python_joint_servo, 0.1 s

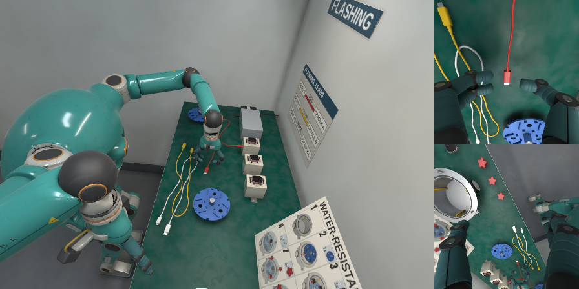R joints 118 118 -57 112 120 -115 -123, 338 -428 278, -1 0 -100, -90 43 0, 126, tips 0 -75 146, 12 74 147, -12 74 147. L joints 116 53 -81 99 97 -84 -120, 507 81 45, -2 0 -100, 98 -20 -1, 39, tips 0 29 129, 12 -28 131, -12 -28 130. Torso joints 371. Base. Camera 499 -630 769, 4 76 -65, 99 3 10
right.servo_j([2.063, 2.053, -0.991, 1.961, 2.093, -2.012, -2.150])
right.gripper.move(0.126)
right.move_thumb(0.000, -0.075, 0.146)
right.move_index(0.012, 0.074, 0.147)
right.move_middle(-0.012, 0.074, 0.147)
left.servo_j([2.029, 0.922, -1.421, 1.731, 1.689, -1.466, -2.096])
left.gripper.move(0.039)
left.move_thumb(0.000, 0.029, 0.129)
left.move_index(0.012, -0.028, 0.131)
left.move_middle(-0.012, -0.028, 0.130)
torso.move(0.371)
base.move(0.000, 0.000, 0.000)

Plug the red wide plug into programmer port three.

right.servo_j([2.062, 2.053, -0.991, 1.961, 2.093, -2.011, -2.150])
left.servo_j([2.008, 0.911, -1.439, 1.741, 1.661, -1.438, -2.109])
left.gripper.move(0.040)
